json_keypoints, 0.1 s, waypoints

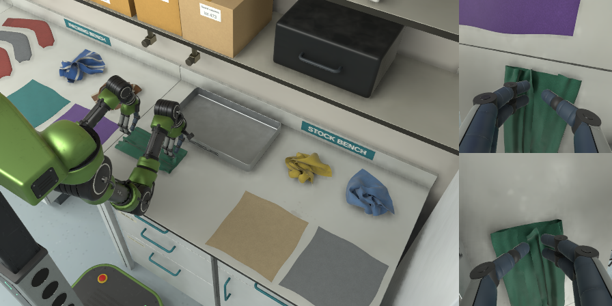R 558 -88 56, -30 1 -95, -95 0 30, 16, tips 0 -18 146, 12 16 146, -12 16 147. L 557 142 56, -30 0 -95, 95 5 -30, 16, tips 0 17 146, 12 -16 147, -12 -16 147. Base. Camera -282 -909 1437, 53 35 -77, 54 -84 -1
{"right": {"points": [594.4, -89.2, 169.9, 575.2, -88.4, 50.0, 540.5, -88.4, 61.1], "thumb": [0.0, -17.5, 145.8], "index": [11.5, 16.1, 146.4], "middle": [-11.5, 16.0, 146.7]}, "left": {"points": [593.0, 141.7, 170.2, 574.2, 142.8, 50.3, 539.6, 140.9, 61.1], "thumb": [0.0, 17.2, 145.6], "index": [11.5, -16.1, 147.1], "middle": [-11.5, -16.3, 146.8]}, "base": [0.0, 0.0, 0.000]}

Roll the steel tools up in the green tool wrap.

{"right": {"points": [587.1, -88.3, 182.6, 592.7, -88.1, 61.4, 556.7, -88.1, 65.1], "thumb": [0.0, -18.2, 145.9], "index": [11.5, 16.3, 146.6], "middle": [-11.5, 16.3, 146.9]}, "left": {"points": [584.8, 142.0, 182.7, 591.4, 142.8, 61.5, 555.3, 141.0, 64.9], "index": [11.5, -15.9, 147.1], "middle": [-11.5, -16.2, 146.9]}, "base": [0.1, 0.1, 0.000]}
